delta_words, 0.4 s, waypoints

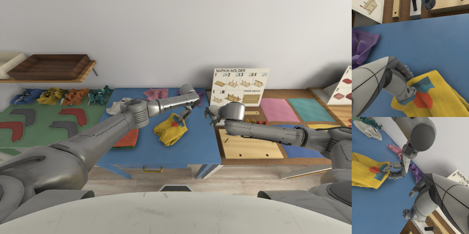R 204 608 414, 0 100 0, -34 1 94, 24, tips 14 23 134, 16 78 135, 7 47 80, -11 43 71. L 37 701 482, -51 76 -40, -60 -65 -47, 14, tips 16 -36 134, 25 -66 135, 7 -66 135, -11 -66 131. Base. Head 0 54. Camera 1529, 0 81 58, 100 0 0

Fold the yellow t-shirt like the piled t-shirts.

R right 0 open 1t500500500i500500500m500500500r500500499 L right 13 up 24 away 10 tipaway 8 tipright 10 open 9t500504500i500497500m500496500r500497500 B500500500
